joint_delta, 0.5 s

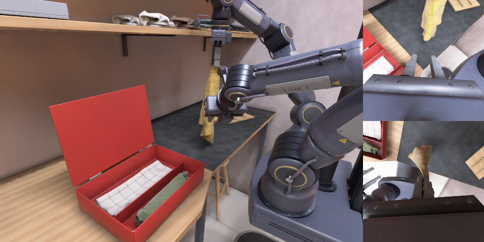R joints -16 32 51 61 -39 115 33, 400 -27 381, 2 -5 -100, 36 -93 6, 2. L joints 1 -28 -1 136 27 45 -72, 306 149 228, 47 -57 -67, -77 -64 0, 30. Torso joints 442. Base. Camera 56 736 471, 51 -77 -38, -83 -56 2

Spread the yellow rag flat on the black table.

R487504505504471503329498 B500500500
